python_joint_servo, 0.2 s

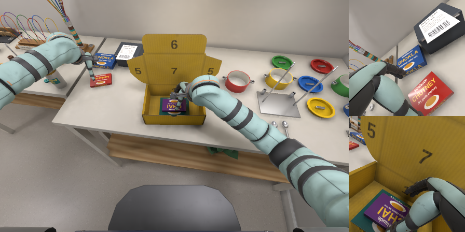R joints 42 23 -40 107 48 -93 95, 499 -9 74, 0 38 -93, 100 -1 0, 75, tips 13 -4 105, 18 82 106, 3 85 105. L joints 63 57 -57 68 71 -64 62, 657 364 79, 0 0 -100, -97 -23 0, 81, tips 12 13 102, 18 -91 103, 4 -92 104. Torso joints 259. Base. Head 0 52. Camera 123 1 551, 53 0 -85, 0 -100 0
right.servo_j([0.727, 0.405, -0.694, 1.873, 0.846, -1.625, 1.655])
right.gripper.move(0.075)
right.move_thumb(0.013, -0.004, 0.105)
right.move_index(0.018, 0.082, 0.106)
right.move_middle(0.003, 0.085, 0.105)
left.servo_j([1.099, 0.987, -0.991, 1.180, 1.236, -1.115, 1.085])
left.gripper.move(0.081)
left.move_thumb(0.012, 0.013, 0.102)
left.move_index(0.018, -0.091, 0.103)
left.move_middle(0.004, -0.092, 0.104)
torso.move(0.259)
base.move(0.000, 0.000, 0.000)
head.move(0.001, 0.906)

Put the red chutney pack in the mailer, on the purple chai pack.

right.servo_j([0.748, 0.434, -0.650, 1.970, 0.942, -1.744, 1.687])
right.gripper.move(0.074)
right.move_thumb(0.013, -0.005, 0.105)
right.move_index(0.017, 0.082, 0.106)
right.move_middle(0.004, 0.083, 0.105)
left.move_middle(0.003, -0.092, 0.104)
base.move(0.000, 0.000, -0.001)
